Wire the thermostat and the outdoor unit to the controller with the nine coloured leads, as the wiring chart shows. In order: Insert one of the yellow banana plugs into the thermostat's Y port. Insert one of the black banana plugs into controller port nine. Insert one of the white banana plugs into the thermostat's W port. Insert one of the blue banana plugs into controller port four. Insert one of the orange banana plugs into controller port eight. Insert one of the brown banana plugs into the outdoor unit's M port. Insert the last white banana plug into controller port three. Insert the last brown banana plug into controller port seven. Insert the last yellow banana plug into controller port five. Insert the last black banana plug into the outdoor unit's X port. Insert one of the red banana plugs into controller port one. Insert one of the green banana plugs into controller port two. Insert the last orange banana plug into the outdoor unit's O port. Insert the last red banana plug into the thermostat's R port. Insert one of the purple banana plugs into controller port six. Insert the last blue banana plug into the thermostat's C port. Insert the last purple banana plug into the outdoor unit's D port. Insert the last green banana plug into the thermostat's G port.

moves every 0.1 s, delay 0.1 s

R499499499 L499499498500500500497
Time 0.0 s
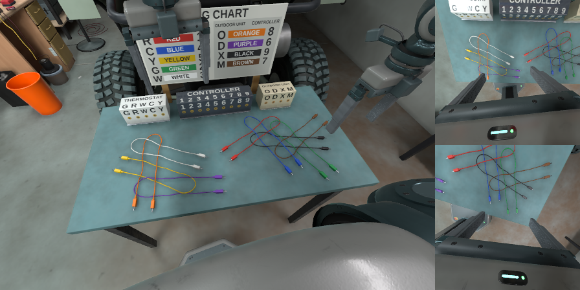C555 R594597337500600500595500532128e657530280 L476572347500600500595500532128e401505305

L496502498500499500500
L492507498500497500489
L482517498500492500500
L470528498500486500485
L458541497500481500500
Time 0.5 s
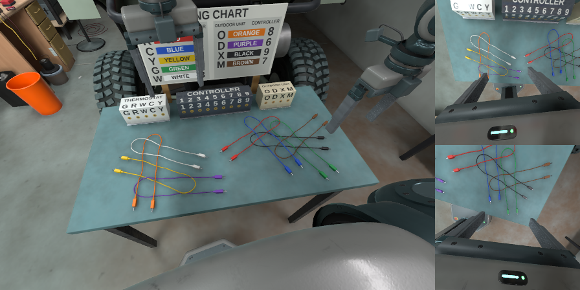C555 R594597337500600500595500532128e657530280 L472576347500600500592500538099e397507305

L448551497500476500486
L441558496500473500500e455528485
L438561497500472500485e454530482
R500499498 L437562496500471500500e455531480
L437563496500471500486e458533480
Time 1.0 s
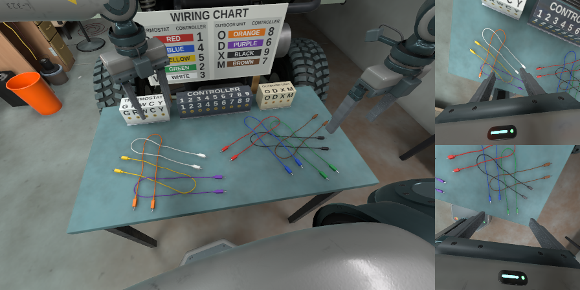C555 R594597337500600500595500532128e658530280 L451597346500600500574500567070e381518299

L437563496500471500500
L436563496500471500485
L436563496500471500500
L436563496501471500490
L440560496501472501500
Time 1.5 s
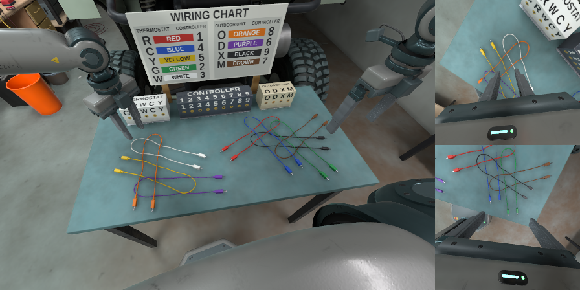C555 R594597337500600500595500532128e658529280 L427622345501600500544500590031e366531290

L444555496501474501496e476532480
L455545497500479501500e483525485
L465534497500484500500e488519489
L477522498500490500500
L485513498501494500500
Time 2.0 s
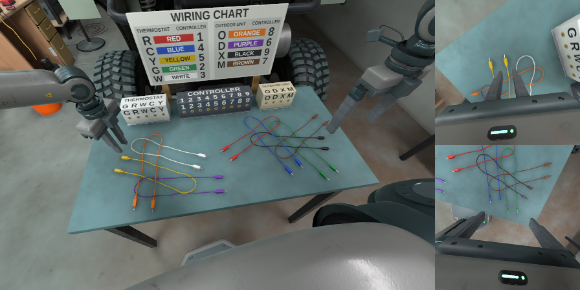C555 R594597337500600500595500532128e658529280 L411639345500600500518500598027e359541284

L492507498501497500500
hold
L498500499
hold
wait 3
L499498498
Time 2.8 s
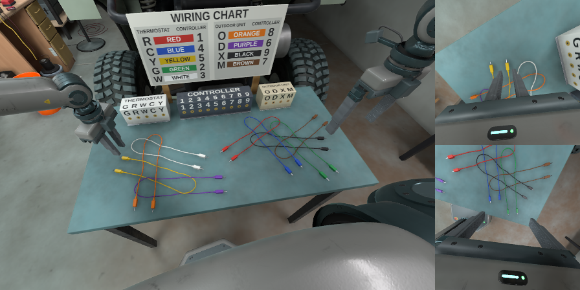C555 R594598337500600500595500532128e658529280 L409641345500600500516500599027e358542283

hold
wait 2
L500500498
L499506499
L499515499
L498530499500501500500
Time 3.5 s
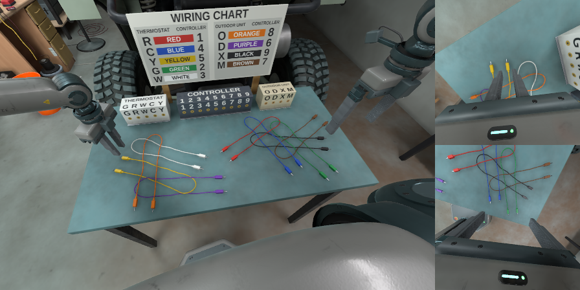C555 R594598337500600500595500532128e658529280 L409642344500600500516500599027e358543283

L498542499
L499543499
L499535499
L500522499
hold
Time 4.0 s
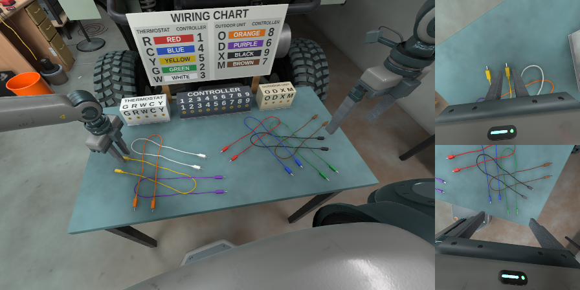C555 R594598337500600500595500532128e658529280 L408656344500600500516500599027e359552285

hold
hold
hold
L499500499500500500473
hold
hold
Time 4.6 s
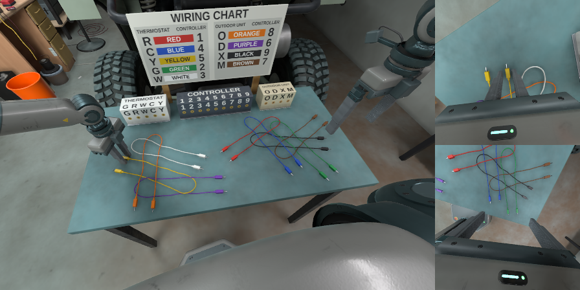C555 R594598337500600500595500532128e658529280 L408657344500600500516500599011e359552285

hold
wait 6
L499500499500500500510
hold
hold
hold
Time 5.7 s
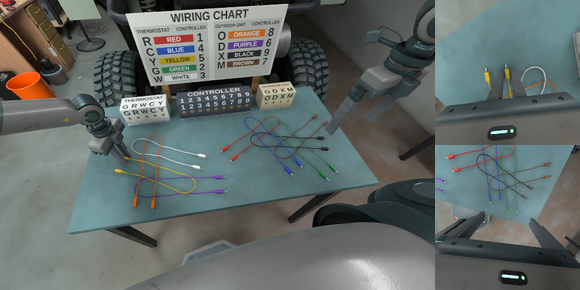C555 R594598337500600500595500532128e658530280 L408658344500600500516500599021e359553285

L500498499
L500496499
L500495499
hold
hold
hold
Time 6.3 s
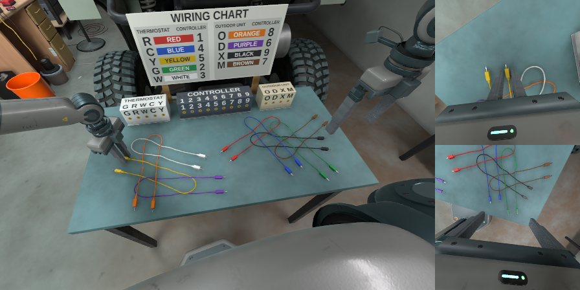C555 R594598337500600500595500532128e658529280 L408657344500600500516500599021e359552285

L499499499500500500479
hold
hold
L500499499
Le502496503
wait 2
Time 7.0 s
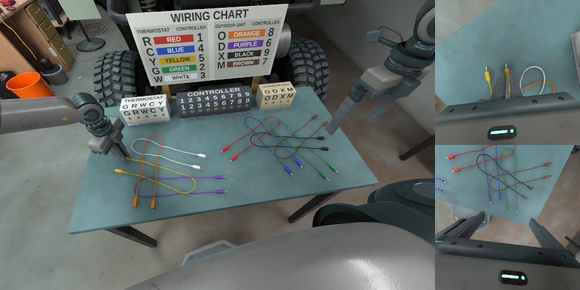C555 R594597337500600500595500532128e658530280 L408656344500600500516500599011e360551286

hold
hold
L499499499500500500510
hold
hold
